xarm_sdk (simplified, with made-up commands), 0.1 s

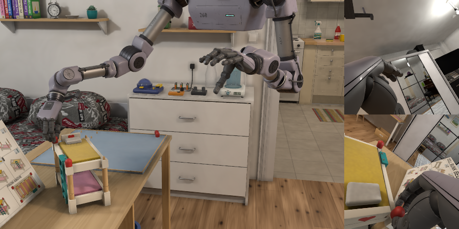R 612 -372 192, 3 4 -100, 89 45 4, 16, tips 15 31 124, 22 64 125, 5 61 125, -12 43 56, -28 40 51. L 476 232 478, 80 -27 -54, -56 -1 -83, 96, tips 15 12 123, 26 -105 124, 5 -106 125, -16 -106 122, -40 -102 103. Base. Camera 1386 816 679, -75 -60 -28, -62 78 0
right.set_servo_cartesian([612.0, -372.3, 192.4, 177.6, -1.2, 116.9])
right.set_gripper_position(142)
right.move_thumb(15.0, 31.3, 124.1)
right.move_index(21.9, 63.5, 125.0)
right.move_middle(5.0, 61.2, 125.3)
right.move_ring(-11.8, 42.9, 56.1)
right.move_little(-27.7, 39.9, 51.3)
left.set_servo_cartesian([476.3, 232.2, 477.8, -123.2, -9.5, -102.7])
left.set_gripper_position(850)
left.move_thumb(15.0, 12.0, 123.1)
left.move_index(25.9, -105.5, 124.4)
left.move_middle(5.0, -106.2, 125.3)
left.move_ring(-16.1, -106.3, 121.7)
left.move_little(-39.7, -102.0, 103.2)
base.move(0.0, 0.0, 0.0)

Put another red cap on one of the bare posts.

right.set_servo_cartesian([611.2, -372.3, 190.9, 177.6, -1.2, 116.9])
right.set_gripper_position(151)
right.move_thumb(15.1, 31.1, 124.0)
right.move_index(21.9, 64.1, 125.1)
right.move_middle(5.0, 61.7, 125.2)
right.move_ring(-11.7, 42.1, 56.1)
right.move_little(-27.5, 40.0, 51.3)
left.set_servo_cartesian([476.0, 232.5, 477.9, -123.3, -9.5, -102.7])
base.move(0.1, 0.0, 0.0)
